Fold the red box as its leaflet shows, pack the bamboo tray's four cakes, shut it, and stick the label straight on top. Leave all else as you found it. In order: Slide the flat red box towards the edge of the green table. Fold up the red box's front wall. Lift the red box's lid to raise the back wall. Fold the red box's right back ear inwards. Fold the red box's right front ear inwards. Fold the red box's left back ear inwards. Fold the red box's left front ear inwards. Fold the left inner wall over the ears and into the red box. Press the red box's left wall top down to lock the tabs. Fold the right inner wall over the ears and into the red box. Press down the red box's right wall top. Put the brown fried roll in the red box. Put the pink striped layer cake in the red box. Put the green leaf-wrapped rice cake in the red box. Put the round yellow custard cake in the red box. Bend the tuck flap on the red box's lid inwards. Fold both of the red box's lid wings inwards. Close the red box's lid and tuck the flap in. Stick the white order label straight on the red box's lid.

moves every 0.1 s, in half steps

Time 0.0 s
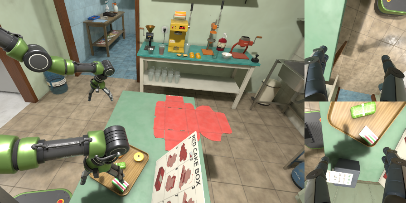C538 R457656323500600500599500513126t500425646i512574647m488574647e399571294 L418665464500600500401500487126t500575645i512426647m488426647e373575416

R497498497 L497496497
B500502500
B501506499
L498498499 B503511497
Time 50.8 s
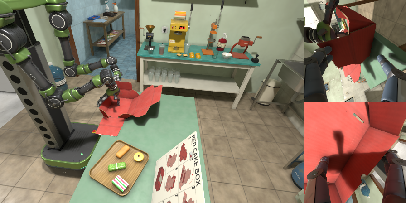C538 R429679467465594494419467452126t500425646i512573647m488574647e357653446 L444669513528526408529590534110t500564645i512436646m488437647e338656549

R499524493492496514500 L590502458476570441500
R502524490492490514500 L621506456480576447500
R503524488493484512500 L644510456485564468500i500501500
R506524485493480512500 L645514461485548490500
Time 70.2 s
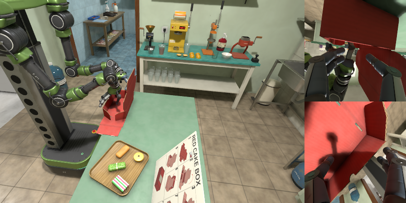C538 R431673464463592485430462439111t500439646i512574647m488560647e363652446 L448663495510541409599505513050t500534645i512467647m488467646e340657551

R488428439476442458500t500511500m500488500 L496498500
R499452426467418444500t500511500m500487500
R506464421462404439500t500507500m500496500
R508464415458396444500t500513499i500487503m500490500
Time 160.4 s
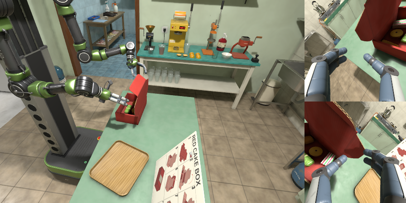C538 R467640423587548510537451421039t500471645i512528646m488528647e341617422 L487644515567548443425548454040t500529646i512472647m488472647e380616533

R549520421605476540500 L538488416428486583500
R534512442575482528500 L526488441450496562500
hold
R503498488
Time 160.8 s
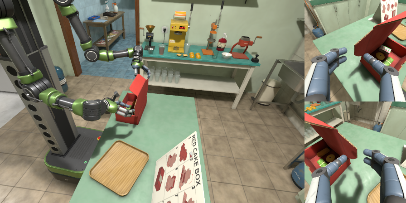C538 R473643413575551542550497413040t500471645i512528646m488528647e362615413 L492643504552551431419503441040t500529646i512472647m488472647e392614535

R496496499506498502500
R496496500502500501500 L496496500
R500498500
hold
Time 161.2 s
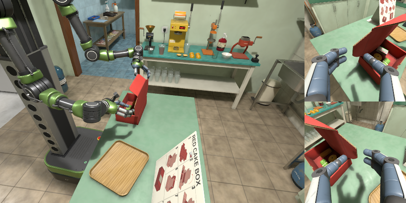C538 R473643413575550544551500414040t500471645i512528646m488528647e363615412 L491643504551550430419500441040t500529646i512472647m488472647e393613535

hold
hold
R497500501
hold
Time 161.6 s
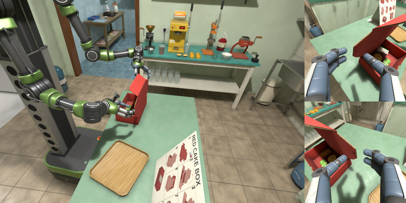C538 R473643413575550544550500414040t500471645i512528646m488528647e363615412 L492643504551550430419500441040t500529646i512472647m488472647e393613535

hold
hold
R534498507500502500500 L534498479500502500500
R564496519500506500500 L563498456
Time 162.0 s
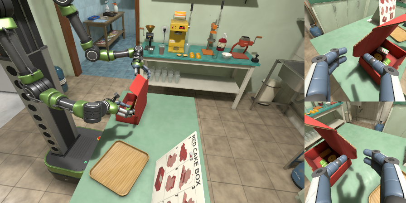C538 R474643413575550544550500414040t500471645i512528646m488528647e364615412 L492643503551550430419500441040t500529646i512472647m488472647e393613535

R569496547500512500500 L555496427500496500500
R550500574500522500500 L520500411500482500500
R516502584500554500500 L481500417500448500500
R487500577498586499500 L455498435500414500500
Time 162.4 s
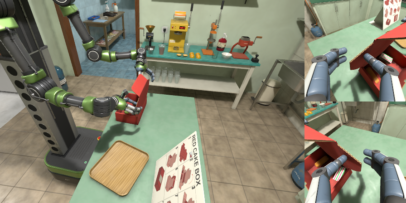C538 R484644422578551535541500409040t500471645i512528646m488528647e365615415 L499643492556551435424500435040t500529646i512472647m488472647e394613532

R469496561498608499500 L446496457500392500500
R463494543499616497500 L448494473499384497500
R469492535501604496500 L458492481497396497500
R481492531502586494500m500494499 L469494481497414497500m500506499
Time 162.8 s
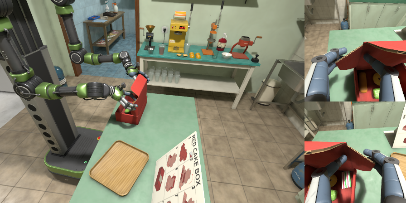C538 R479644428584553486485498401042t500471645i512528647m488533647e344617422 L492644487582552475470501405043t500529646i512472647m488467647e367617530

R490490530503570493500m500493499 L478494480497428497500m500507499
R492490531500560494500m500493499 L480494479497438497500m500507499
R490490535499540491500t500499500 L475492475497460492500m500507499
R488492540498512488500m500494499 L471492469498488488500
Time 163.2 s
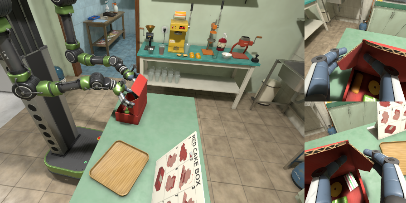C538 R478644432576551459453499412041t500471645i512528647m488530647e343617421 L490643485586551504504501400040t500529646i512472647m488471647e361617532

R486494540500490483500m500494499 L469496470493512484500m500506499
R484498535504476478500 L471498476490524483500
R485498526508472475500m500494499 L474500483482528480500
R486498520511474472500 L479498487478526480500
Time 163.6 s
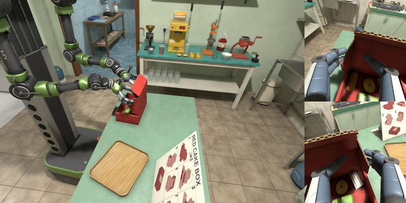C538 R476643438583544466461504408041t500470645i512528647m488529647e339617420 L486643480590544495496496400040t500529646i512472647m488471647e357616534

R488498514517478474500m500494499 L482498491473522483500
R492498510518484477500 L488496491473516487500
R494496504
R497496501507498494500 L498498499493502497500
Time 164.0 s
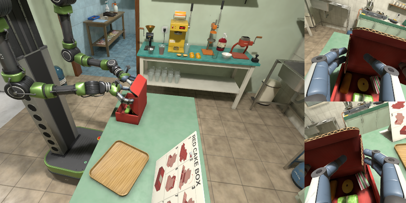C538 R475643440591536478471516406040t500470645i512528647m488528647e335616420 L484643479591536481486484402040t500529646i512472647m488472646e354616534

R499498491498506506500 L503498508505494504500
R502498484491514516500 L509498514515486510500
R505498476487518521500 L514498519521482513500
R505496472486522525500 L517498522524478516500
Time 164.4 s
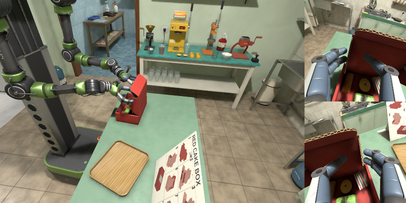C538 R475643438588540473466512407040t500470645i512528647m488526646e336617420 L485643480591540487491488401039t500529646i512472647m488474646e355616534

R504496467484524524500 L517498526524478516500
R496494457489528522500m500498499 L513492538519474516500m500502500
R481488445495530517500m500499500 L506486556512470513500m500501500
R450476437499526513500 L480476576506476511500
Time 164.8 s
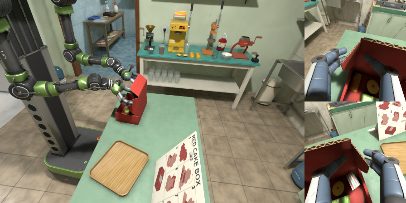C538 R476643432578548460454501411039t500470645i512528647m488525646e339617420 L487643486588548503504499400038t500529646i512472647m488475646e357616534

R418466435m500501500 L455464592m500499500
R419466448m500503500 L449466579501492503500m500497501
R444476469 L462476552
Lm500498500
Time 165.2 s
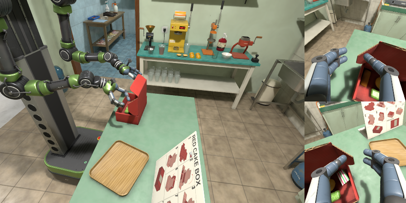C538 R465638424574550455448500415040t500470645i512528647m488527646e330616419 L481638498586550509510500401039t500529646i512472647m488473647e349615535

hold
hold
L500500500
R496498499502500501500t500497500i500503500m500503500 L497498501497500501500t500502500i500498500m500497500
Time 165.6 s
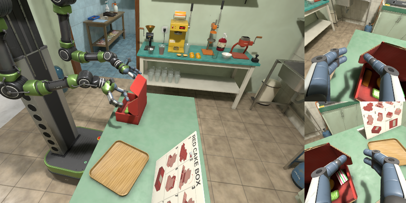C538 R464638423573550455448500415040t500470645i512528647m488528646e329616419 L481638499586550510511500401040t500529646i512472647m488472646e348615535

R493490484523500513500t500489500i500512500m500512500 L495488513485500522500t500511500i500489500m500489500
R489480468548496530500t500487500i500514500m500514500 L497478529468500548500t500514500i500486500m500486500
R509472462573496544500 L514470529454500572500
R538468470587494552500 L540468514444500585500
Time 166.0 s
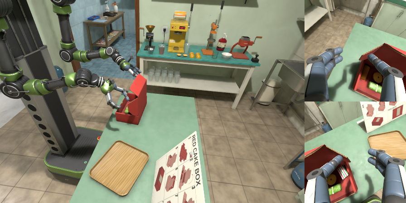C538 R463637420567566466447509416064t500459645i512540647m488540646e332616421 L481636501575566502512490401064t500541646i512460647m488460647e353616532

R566470485591496558500i500502500 L564472491442500591500
R586476496592498560500 L579478474445500594500
R592486511585498562500 L581488455450500592500
R592498528578496563500 L573500436455502590500
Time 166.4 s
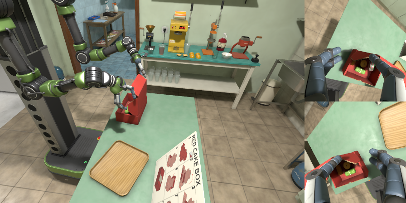C538 R474635419542590505442531425068t500457645i512542647m488542646e359616419 L491634498537590478522469408068t500543646i512458647m488458646e384616529

R568512540561496552500 L544514434467504573500
R529526546 L508526443
R497526546521502517500 L477526456488498523500
R480518546512510507500 L462518465493490512500
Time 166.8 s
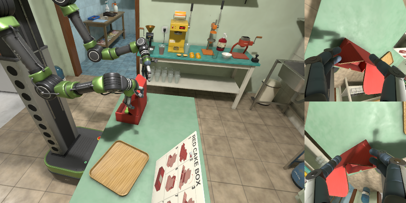C538 R482638426521593530435536433068t500457645i512542647m488542646e376612415 L495638489507593465532464412068t500543646i512458647m488458646e400611528

R478506545507512505500 L461506467495486507500
R486502546504512501500 L469502464496488505500
R493502545502504501500 L475502460497496501500
R497502546499496497500m500499501 L477504461499504497500
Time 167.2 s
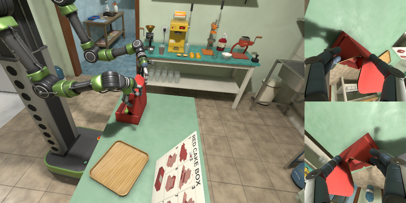C538 R479639433521593532431537438068t500457645i512542647m488543646e372613417 L490639483506593463538463415069t500543646i512458647m488457646e396613527

R488508540495488496500 L470508468502512494500
R471516536493484497500m500497501 L459514479507516494500
R457524526489484500500m500496500 L450524491510516496500m500503501
R453528520488488504500 L449528497513512499500
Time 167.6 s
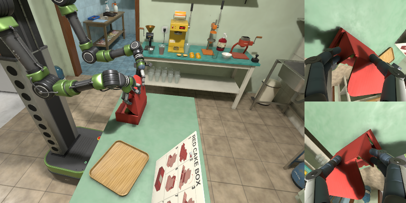C538 R476641439519593530436535432069t500457645i512542647m488544647e370614419 L485641480506593465531465412070t500544646i512458647m488455647e392614526

R455534516488492504500m500496500 L452536502513508499500t500499500m500505501
R454544514491494505500m500496500 L452544507511506500500t500498500i500501500m500502500
R457550511493500506500m500495500 L454552507507502503500t500494500i500504500m500503500
R460556508494506510500 L460556510510494508500t500491499i500507499m500505499
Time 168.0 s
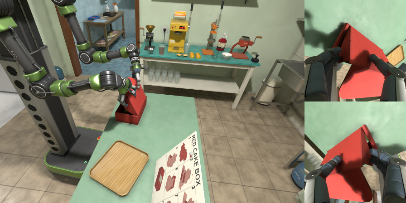C538 R470647441516595525438530428069t500457645i512542647m488543647e365615420 L478647480505595470528470409068t500543646i512459647m488456647e386615527

R468556504497516514500 L468558509508484512500t500491499m500506499
R477558499500524517500 L478558511509476516500m500506499
R483552495505528515500 L485556511503472514500t500497500i500501500m500504500
R488546493507526509500 L488550513499474513500t500500501i500499501m500502500
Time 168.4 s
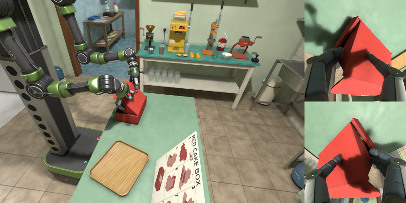C538 R465656441511597523429524434068t500457645i512542647m488542647e361616421 L474655482501596474539475411060t500538645i512465646m488458647e382616527

R490534494507520505500m500496499 L492538510496480509500i500498501
R493520495506512502500 L495524507t500500501m500501500
Lt500499500i500498500
Lt500499500
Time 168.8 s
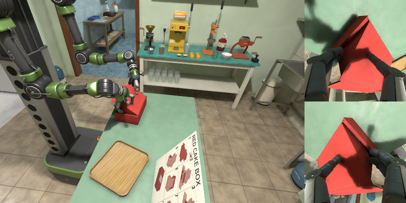C538 R464660440511596526423525441068t500456645i512542647m488541646e359616421 L473659483500596472547475415064t500541646i512463647m488457647e380616528

R498500499500502500500 L499504502500498500500t500499500m500501500
Rm500497500
Lt500499500
Ri500499500
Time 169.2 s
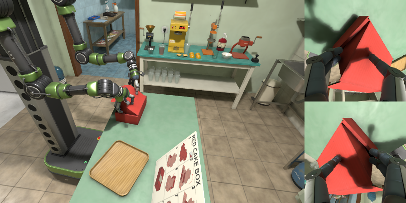C538 R464660440511596526422525442068t500456645i512542647m488541646e358616421 L473660483500596471547475416066t500542645i512462647m488457647e379616528

R501490496i500495500m500499500 L502498501507510499500m500501500
R503474488 L507496503517524496500
R501446477i500499500 L510494502519528495500
R494416467t500515498i500491499m500488499 L507496503514522497500
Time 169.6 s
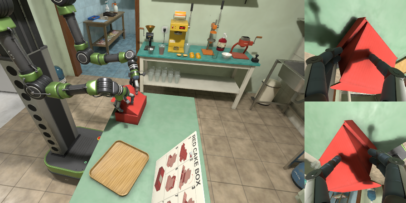C538 R465656438511596526422525442065t500457645i512538647m488541646e359616421 L474659483500597478538479410066t500542645i512462647m488457647e382616527

R471406480492486488500t500529494i500481497m500477497 L504498501t500501500i500496500
R439414506477466471500t500537488i500472493m500471493 L499498502504506500500
R418436543467446454500t500493502i500505501m500505501 Lt500501500i500497500
R412454575462434444500m500514503
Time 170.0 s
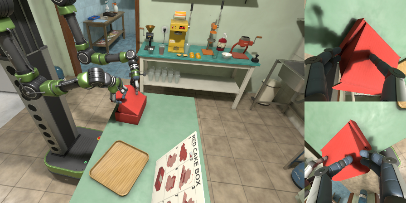C538 R457644439522596518438528427029t500479642i512524645m488524645e352617421 L474659484499598480535481408069t500544645i512458647m488458647e384615527

R422470598464430438500
R437484615468428435500
R453498623470428434500i500503500 L500500500
R463506630473428433500
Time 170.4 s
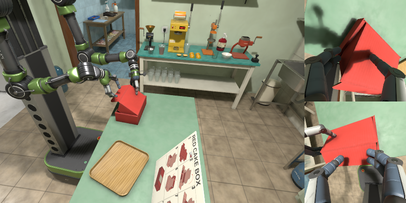C538 R448641456547587514479526406055t500464646i512535647m488535647e336617421 L474659484499598480534482408069t500544645i512458647m488458647e384615527

R468512629475430432500t500499500
R470516630475430432500 Lt500499501
R474524630475430432500
R479536629477432433500
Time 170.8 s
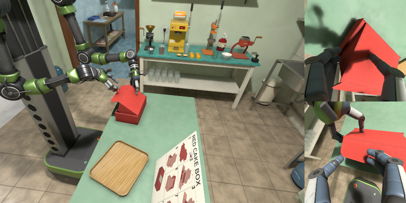C538 R445643476569569525522512403056t500463646i512536647m488535647e330616417 L474659484499598480534482408069t500544646i512458647m488458647e384615527

R491552604486444438500 Lt500499500
R504570566497464447500
R517574526508482454500
R523568503515494457500
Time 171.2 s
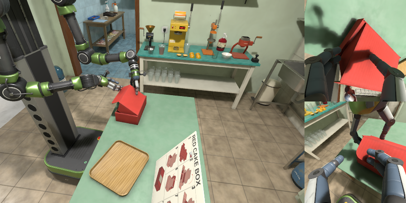C538 R446652487579548538543501410056t500463646i512536647m488536646e330616415 L475659484499598480534482408068t500543646i512458647m488458647e384615527

R527556491520498454500
R529546486521500452500
R534536486521500452500m500501500
R536528484521502452500
